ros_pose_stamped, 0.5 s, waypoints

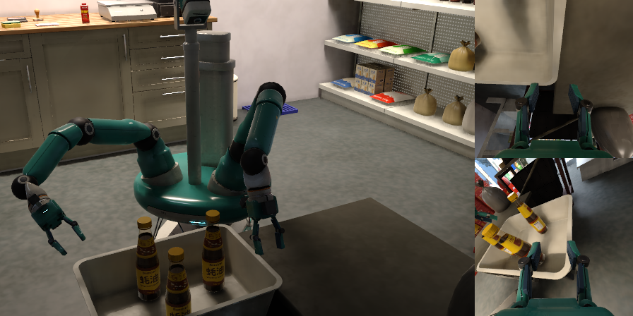R 728 -87 132, 37 84 -41, 74 -53 -42, 48. L 571 418 121, 29 29 -91, -71 71 0, 54. Camera 1695 666 863, -88 -27 -39, -29 96 1
right_pose: {position: {x: 0.7284, y: -0.0870, z: 0.1316}, orientation: {x: -0.789, y: -0.282, z: -0.374, w: 0.397}}
right_gripper: {position: 0.0477}
left_pose: {position: {x: 0.5708, y: 0.4178, z: 0.1206}, orientation: {x: -0.375, y: 0.903, z: 0.079, w: 0.193}}
left_gripper: {position: 0.0543}

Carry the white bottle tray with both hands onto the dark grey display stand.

right_pose: {position: {x: 0.7315, y: -0.0785, z: 0.0727}, orientation: {x: -0.789, y: -0.280, z: -0.373, w: 0.400}}
left_pose: {position: {x: 0.5734, y: 0.4207, z: 0.0622}, orientation: {x: -0.375, y: 0.903, z: 0.079, w: 0.193}}
